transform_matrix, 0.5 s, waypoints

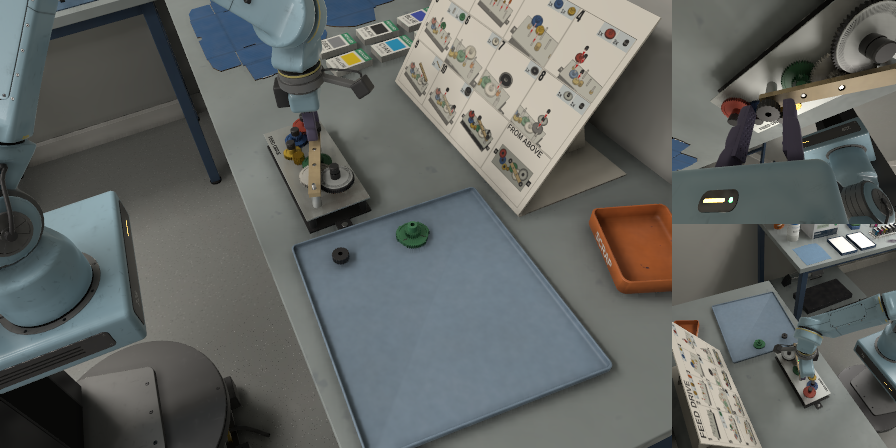R 548 -7 86, 0 0 -100, -38 -93 0, 33. Base. Camera 396 -674 589, 16 67 -73, 92 -36 -12
matrix: 0.926 -0.379 0.002 0.548 -0.379 -0.926 -0.004 -0.007 0.003 0.003 -1.000 0.086; gripper: 0.033
base: 0.000 0.000 0.000

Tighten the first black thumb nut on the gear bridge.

matrix: 0.786 0.619 0.005 0.564 0.619 -0.786 -0.002 -0.005 0.003 0.005 -1.000 0.086
